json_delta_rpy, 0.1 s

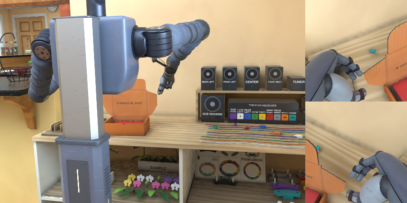R 690 -84 218, -4 37 -93, 99 11 0, 23, tips 15 27 125, 24 65 125, 6 66 125, -10 40 66, -21 39 60. L 634 271 211, 3 -34 -94, -100 -7 0, 24, tips 15 -27 125, 23 -66 126, 6 -66 126, -10 -40 66, -21 -39 60. Base. Camera -1089 -504 479, 95 25 -17, 25 -97 -3

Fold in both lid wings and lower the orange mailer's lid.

{"right": {"grip": 0.25}, "left": {"position": {"x": 5.0, "y": -0.6, "z": 2.1}, "rotation": {"roll": -0.6, "pitch": -0.1, "yaw": 0.5}}}
